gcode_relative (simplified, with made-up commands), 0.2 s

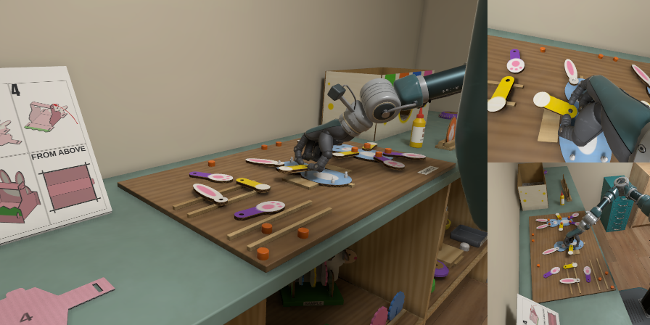R 525 -268 36, 14 42 -90, 96 -27 2, 11, tips 18 29 107, 18 64 108, 6 45 62, -10 42 56, -22 42 51. Base. Camera 19 417 312, 69 -66 -30, -69 -72 1

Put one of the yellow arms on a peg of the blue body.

G91 G1 X0.4 Y-0.2 Z-2.6 A0.0 B0.0 C0.0 S0.0
